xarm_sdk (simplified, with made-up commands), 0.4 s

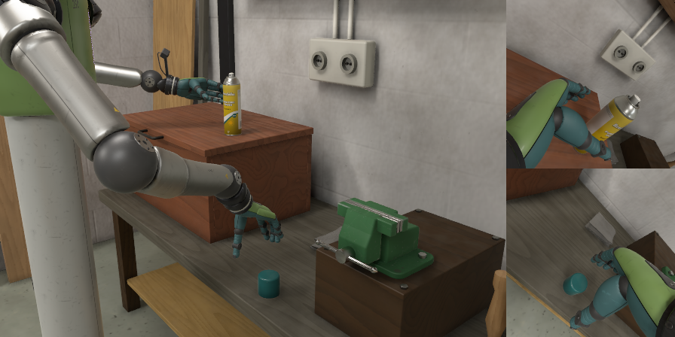R 474 -66 144, 0 0 -100, 74 68 0, 96, tips 15 -13 123, 21 105 124, 4 107 125, -12 107 122, -28 101 104. L 412 439 430, 72 -64 -28, -67 -74 -2, 96, tips 15 12 123, 21 -105 125, 4 -106 125, -13 -106 122, -28 -102 104. Camera 380 -1148 693, 8 95 -31, 100 -9 -1
right.set_servo_cartesian([474.0, -66.5, 144.4, 179.9, 0.2, 132.7])
right.set_gripper_position(850)
right.move_thumb(14.9, -12.6, 122.7)
right.move_index(20.7, 105.5, 124.3)
right.move_middle(3.7, 106.7, 124.9)
right.move_ring(-12.4, 106.9, 121.9)
right.move_little(-27.7, 101.5, 103.8)
left.set_servo_cartesian([412.3, 438.6, 429.9, -175.8, -73.5, -46.1])
left.set_gripper_position(850)
left.move_thumb(14.7, 12.1, 123.0)
left.move_index(20.7, -104.7, 124.5)
left.move_middle(4.0, -106.1, 125.4)
left.move_ring(-12.6, -106.4, 122.0)
left.move_little(-27.6, -101.9, 103.6)

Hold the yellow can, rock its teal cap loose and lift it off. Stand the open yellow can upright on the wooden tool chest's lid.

right.set_servo_cartesian([473.8, -66.7, 143.8, 180.0, 0.1, 132.7])
right.move_thumb(15.4, -12.3, 122.9)
right.move_index(20.7, 105.3, 124.1)
right.move_middle(3.7, 106.9, 124.8)
right.move_ring(-12.4, 107.0, 121.8)
right.move_little(-27.7, 103.7, 102.4)
left.set_servo_cartesian([392.5, 455.9, 446.4, -175.7, -73.6, -46.2])
left.move_thumb(14.7, 12.4, 123.2)
left.move_index(20.7, -105.7, 124.5)
left.move_middle(4.1, -105.5, 125.5)
left.move_little(-28.4, -104.7, 101.8)
